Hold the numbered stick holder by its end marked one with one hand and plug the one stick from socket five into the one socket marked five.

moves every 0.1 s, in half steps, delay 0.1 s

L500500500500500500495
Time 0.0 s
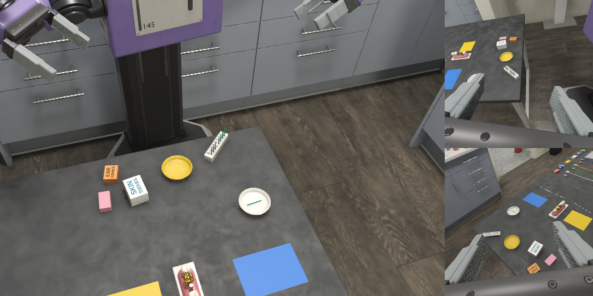C549 R443628408582546466463499407094e350659466 L560640467422548459474534590094e595640569

L496508487502500500500
L490522468504498499487
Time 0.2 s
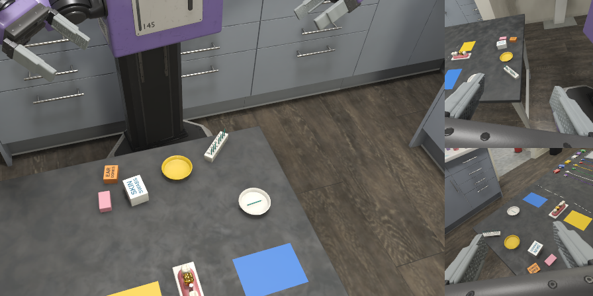C549 R443628408582546466463499407094e350659466 L560640467422548459474534590089e595640569

L481542441509496498500
L473558419511496498491
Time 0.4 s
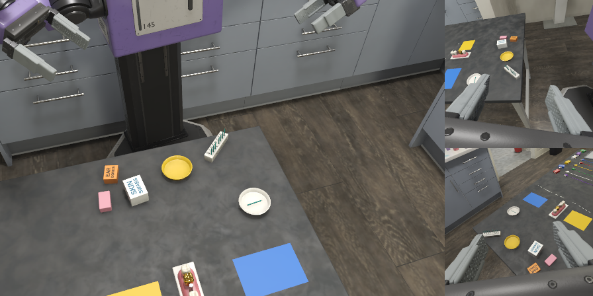C549 R443628409582546466463499407094e350659466 L559643463423549460473532591081e596637566

L467568404513494498500
L465574396515494499492
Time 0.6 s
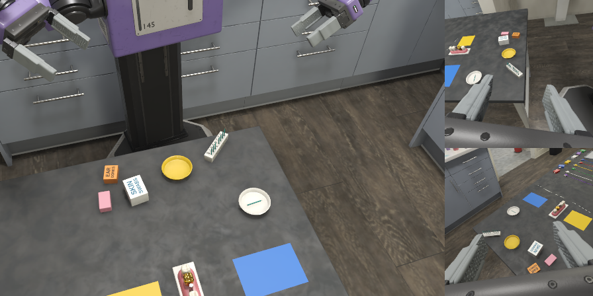C549 R443628408582546466463499407094e350659466 L557647457423551461473529592072e596635563

L466576392515492497500
L464576391515492497491
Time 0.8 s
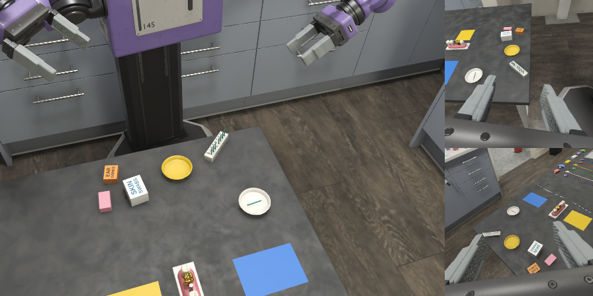C549 R443628408582546466462499407094e350659466 L553655445424554462471524593064e595630550

L464576391513492496500
L464576391513494496491
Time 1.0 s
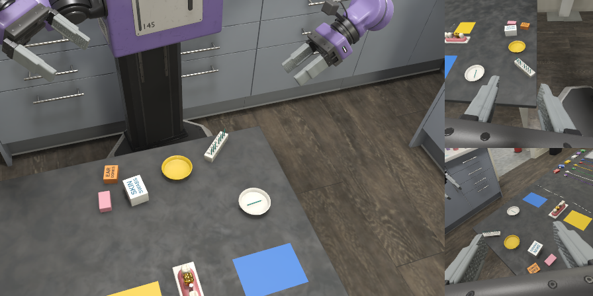C549 R443628408582546466462499407094e350659466 L551660438425556463470521593055e595628545

L466576392513494496500
L466576392513492496493e465524383
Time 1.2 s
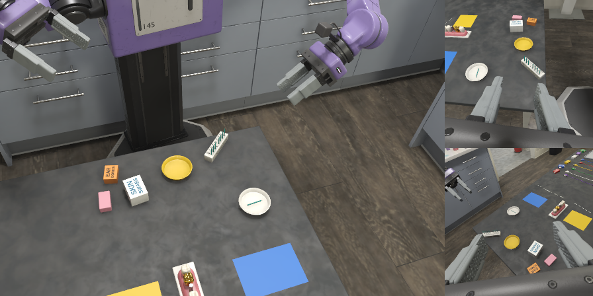C549 R443628408582546466462499407094e350659466 L548666429426558465469517593046e593627535

L464576391513492496500
L464576391513492498497
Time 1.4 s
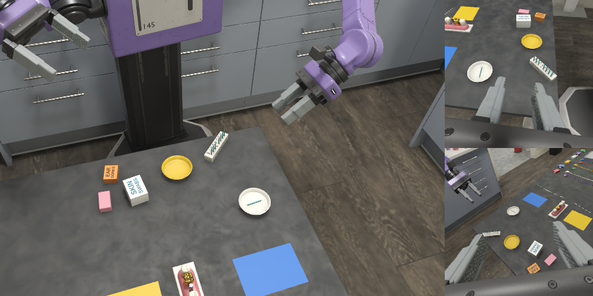C549 R443628408582546466462499407094e350659466 L545673420428560466467514594039e590629524

L464576391513492498500
L466576390515492497500
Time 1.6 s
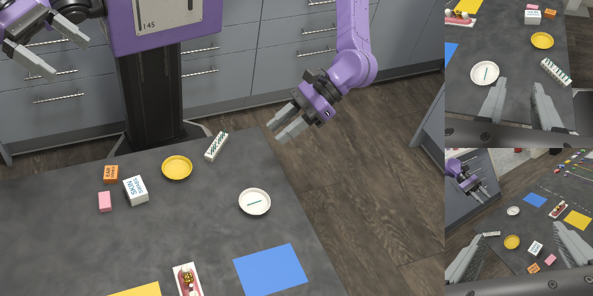C549 R443628408582546466462499407094e350659466 L541681408429562468465509593036e582634508

L465572394513492496500
L468568400513492496500
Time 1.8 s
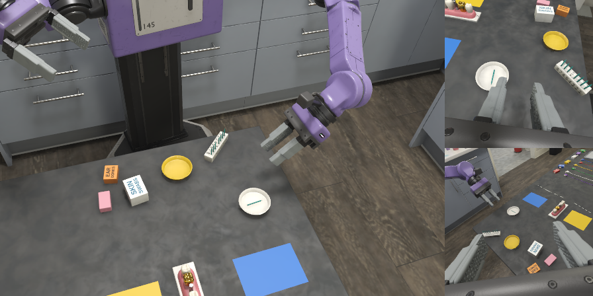C549 R443628408582546466462499407094e350659466 L538688398430564470464504593036e574639498

L471558417509494498500
L479544437507494497500
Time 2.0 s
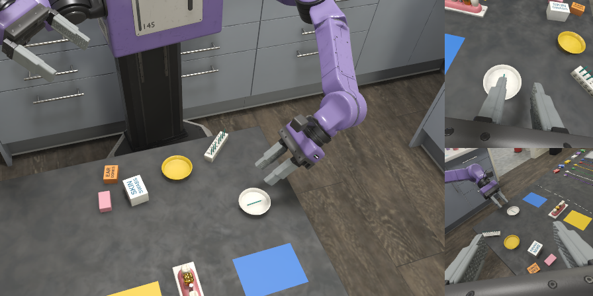C549 R443628408582546466462499407094e350659466 L536692392431566471463502593036e569642493

L485526461
L494512480
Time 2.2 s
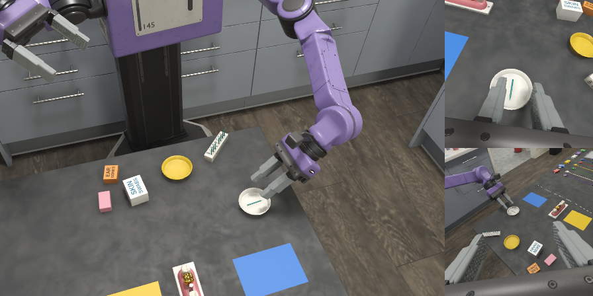C549 R443628408582546466462499407094e350659466 L534696387431567471461500592036e559648486

hold
hold
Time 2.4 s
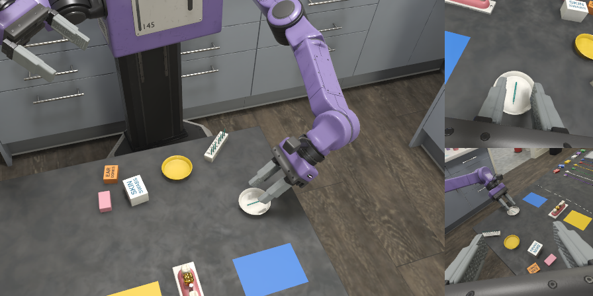C549 R443628408582546466463499407094e350659466 L534697386432567471461500592036e553652483

L500500498500500500500
hold
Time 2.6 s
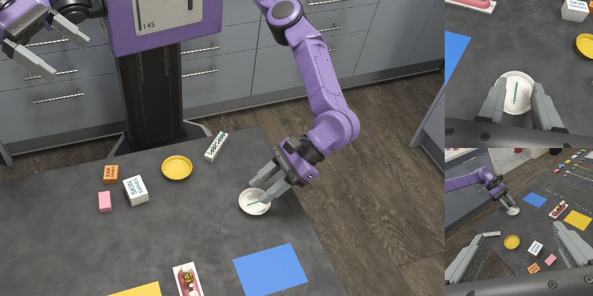C549 R443628408582546466463499407094e350659466 L534697386432567471461500592036e553652483

L500500500
hold
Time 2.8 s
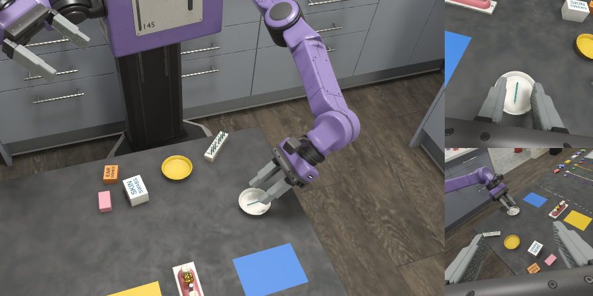C549 R443628408582546466463499407094e350659466 L534697385432567471461500592036e552652483

hold
L500502500500500500478
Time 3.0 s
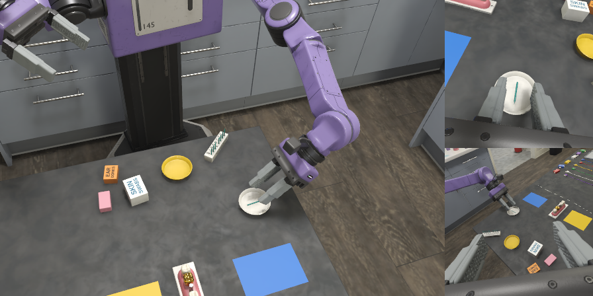C549 R443628408582546466463499407094e350659466 L534697385432567471461500592036e552652483

L500512500
L502524500500502500500e471528490
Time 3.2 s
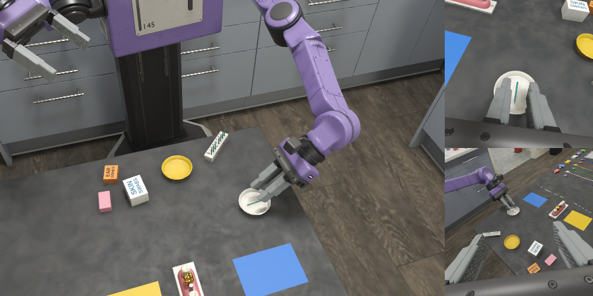C549 R443628408582546466463499407094e350659466 L534697385432567471461500592014e552652483

L502528502e473530493
L502524502e481524494
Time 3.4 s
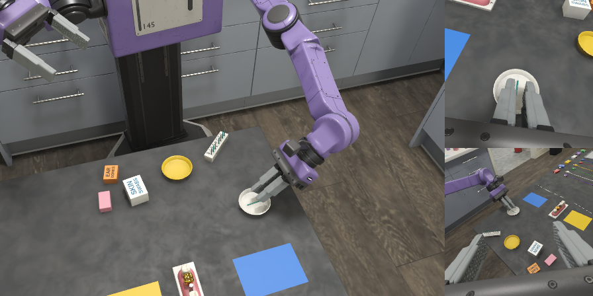C549 R443628408582546466463499407094e350659466 L534699385432567471461500592014e551654482

L500518502e500508500
L500514502e507500503
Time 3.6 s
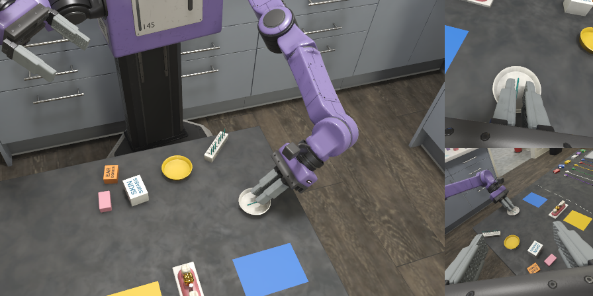C549 R443628408582546466463499407094e350659466 L534701386431567471462500592014e548657482

Le507496503
L502504500
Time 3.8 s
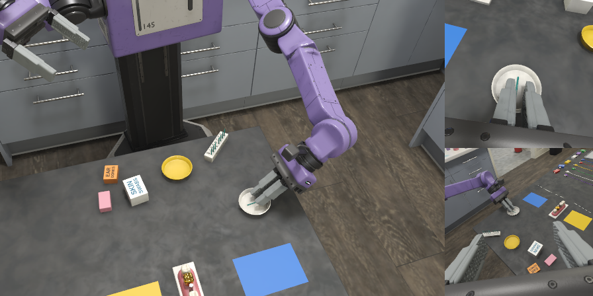C549 R443628408582546466463499407094e350659466 L534703386432567471462500592014e549657482

hold
hold
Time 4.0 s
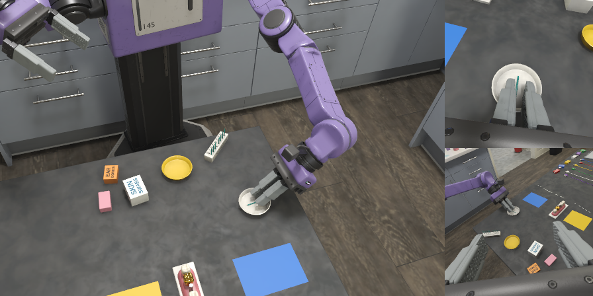C549 R443628408582546466463499407094e350659466 L534703386432567471461500592014e549657482

hold
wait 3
L500500498500498500500e517492507
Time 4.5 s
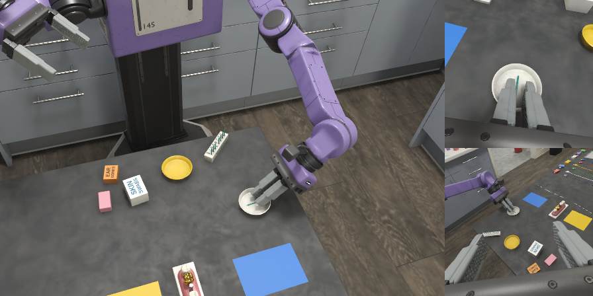C549 R443628408582546466463499407094e350659466 L534703386432567471461500592014e549657482

L501500496498496500500e530484512
L503498496e528486512
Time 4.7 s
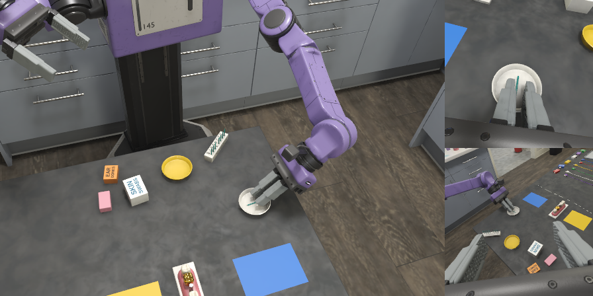C549 R442628408582546466463499407094e350659466 L534703386432567471461500592014e550656482

hold
hold
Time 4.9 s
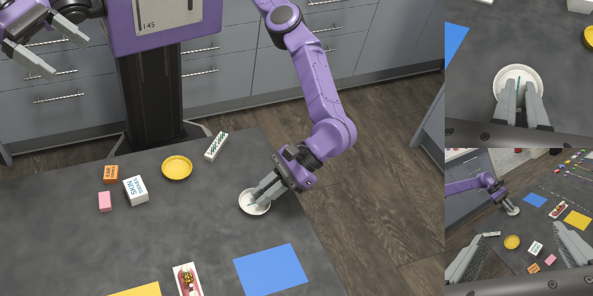C549 R443628408582546466463499407094e350659466 L534703385432567470460501592014e553655483

hold
hold
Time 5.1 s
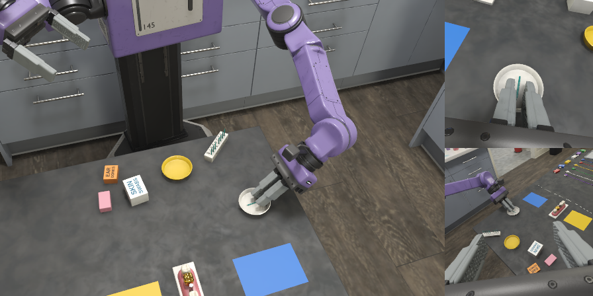C549 R443628408582546466463499407094e350659466 L534703385432567469460501592014e553655483

L500500500
L500502500500500500496
hold
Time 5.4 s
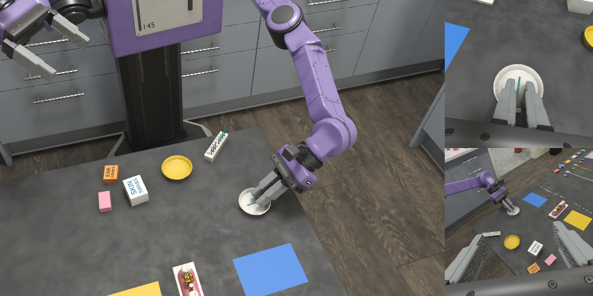C549 R443628408582546466463499407094e350659466 L534703385432567469460501592014e553655483

L500500500500500500497
L500500500
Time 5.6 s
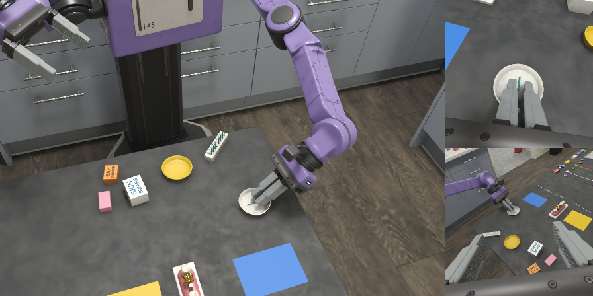C549 R443628408582546466463499407094e350659466 L534703385432567469460501592004e553655483

L500500500500500500497
hold
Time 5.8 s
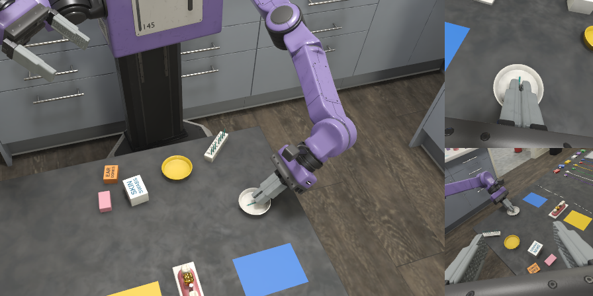C549 R443628408582546466463499407094e350659466 L534703385432567469460501592000e553655483

hold
L500498500
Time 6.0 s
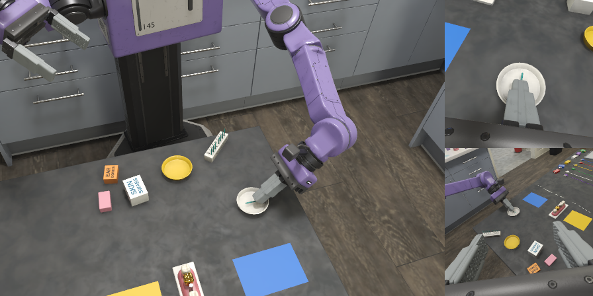C549 R443628408582546466463499407094e350659466 L534702385432567469460501592000e553655483

L500492500
L500486500
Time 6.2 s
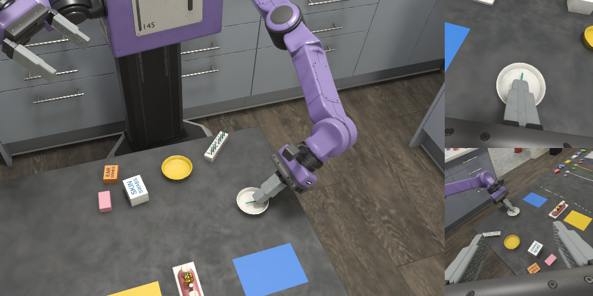C549 R443628408582546466463499407094e350659466 L534702385432567469460501592000e553655483

L500480500500498500524
L500480500
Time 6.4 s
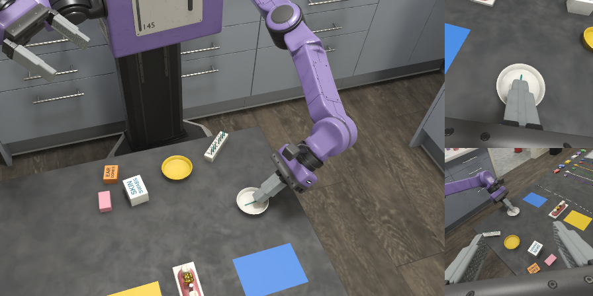C549 R443628408582546466463499407094e350659466 L534702385432567470460501592000e553654483

L500480500500500500500
L500486500
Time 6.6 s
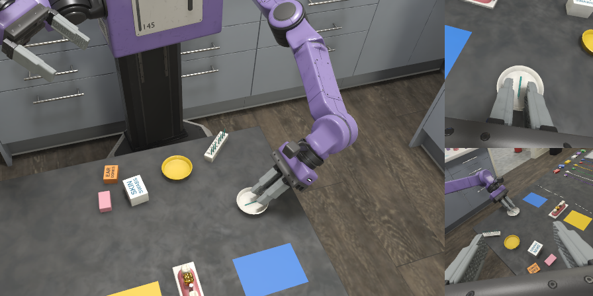C549 R443628408582546466463499407094e350659466 L534700385432567469459501591024e555653484

L500490500
hold
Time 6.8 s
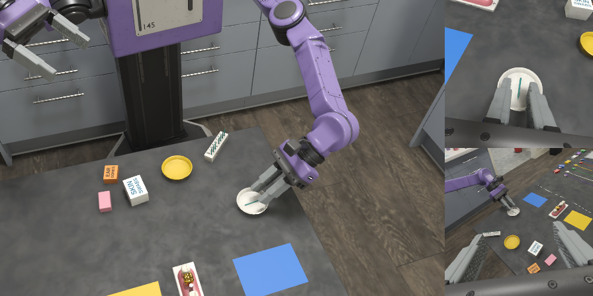C549 R443628408582546466463499407094e350659466 L534698385432567469459501591024e554652484

hold
hold
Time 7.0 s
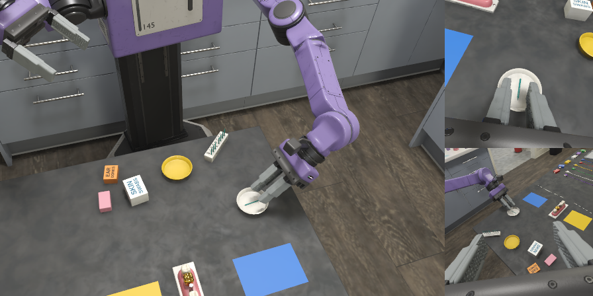C549 R443628408582546466463499407094e350659466 L534698385432567469460501591024e554652484

L494510501499500504495
L489518502499500508500
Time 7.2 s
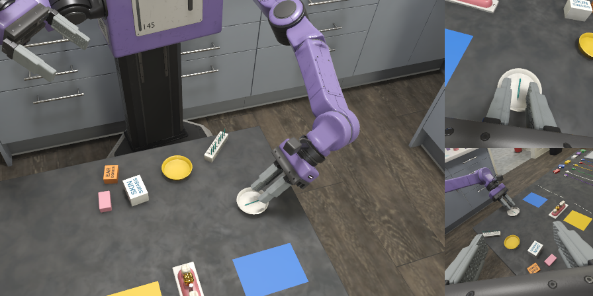C549 R443628408582546466463499407094e350659466 L534698385432567469460501591024e554652484

L489526502500500508495
L496524501
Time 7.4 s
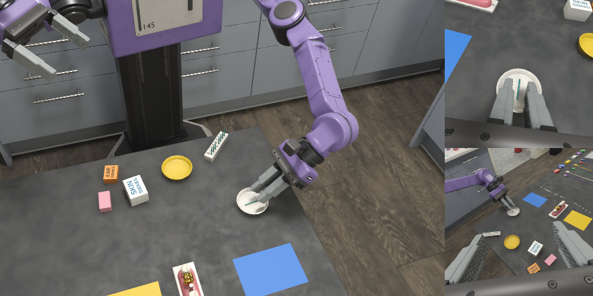C549 R443628408582546466463499407094e350659466 L533699385431566469460501591019e555653484

L498518500
L498514500
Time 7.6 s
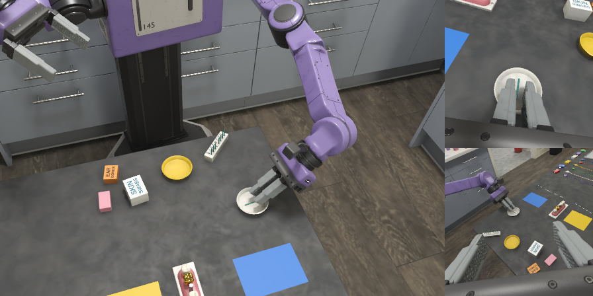C549 R443628408582546466463499407094e350659466 L533702385430564469460499591014e553655484

L500508500
hold
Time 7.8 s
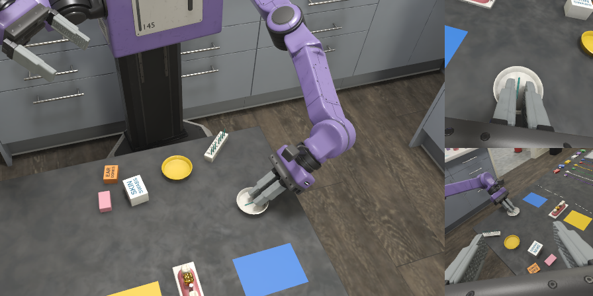C549 R443628408582546466463499407094e350659466 L532703385430564469460499591014e553656483

hold
hold
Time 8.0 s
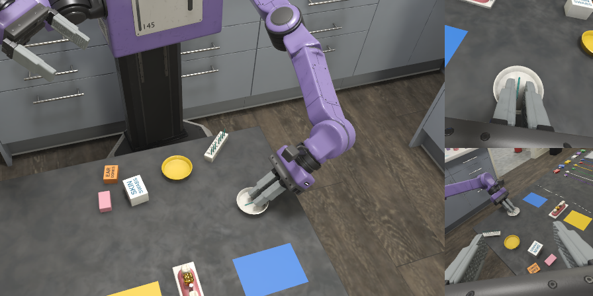C549 R443628408582546466463499407094e350659466 L533703385430564469460499591014e553656483

L500502500
L500500500500500498496
hold
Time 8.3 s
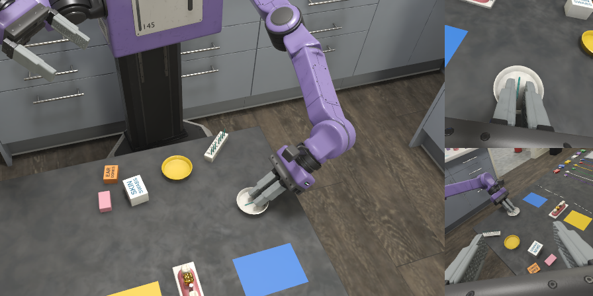C549 R443628408582546466463499407094e350659466 L533703385430564469460499591014e553656483

L500500500500498500497
hold
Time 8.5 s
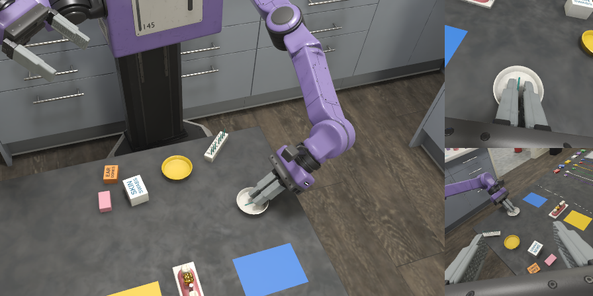C549 R443628408582546466463499407094e350659466 L533703385430564469460500591010e553656483

L500500500500500500497
hold
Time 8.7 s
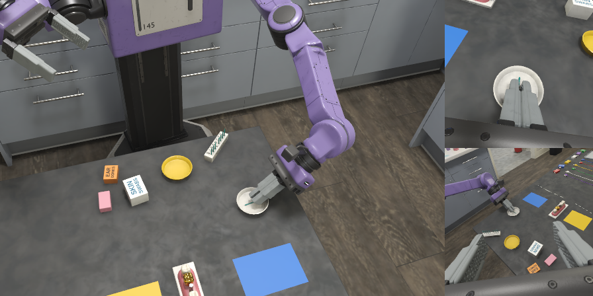C549 R443628408582546466463499407094e350659466 L533703385430564469459499591004e554655484

L500500500
hold
